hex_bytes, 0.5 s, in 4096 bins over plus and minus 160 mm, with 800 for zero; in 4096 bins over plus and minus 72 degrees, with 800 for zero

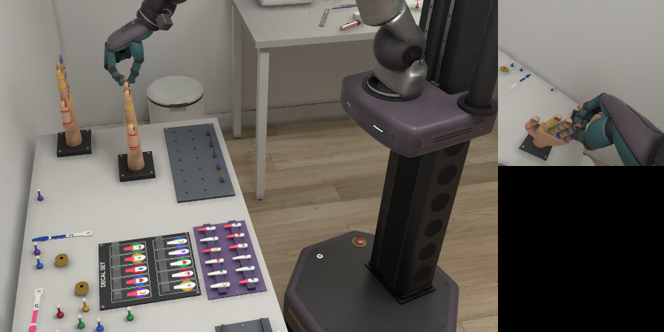R -268 625 1203, -5 100 2, -99 -5 -16, 6, tips 14 36 124, 24 57 125, 6 56 125, -10 41 57, -22 42 51. Base. Camera 1629, 1 58 81, 100 -1 0

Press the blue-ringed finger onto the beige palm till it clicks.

8017FE83C800800800FFF800800800800800800800800800800800800800800800800800800
